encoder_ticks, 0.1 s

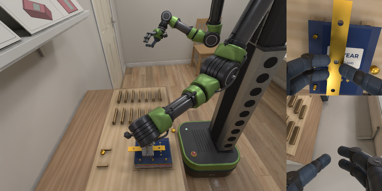R joints 23 -10 127 35 -99 -56, 500 -192 1127, 70 68 -21, 15 15 98, 11, tips 0 -14 145, 12 14 147, -12 14 147. L joints 35 27 58 34 -108 58, 525 453 886, 0 -2 -100, -2 -100 2, 12, tips 0 15 129, 12 -14 131, -12 -14 131. Torso joints 754. Base. Camera 505 800 1452, 4 -79 -62, -100 0 -7
2307,1938,3494,2445,926,1413,11,0,-14,145,12,14,147,-12,14,147,2443,2352,2707,2439,818,2712,12,0,15,129,12,-14,131,-12,-14,131,754,0,0,2048

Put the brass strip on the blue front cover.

2308,1938,3494,2445,926,1413,11,0,-14,145,12,14,147,-12,13,147,2461,2372,2664,2425,828,2682,0,0,0,119,12,-2,125,-12,-2,125,754,0,0,2048
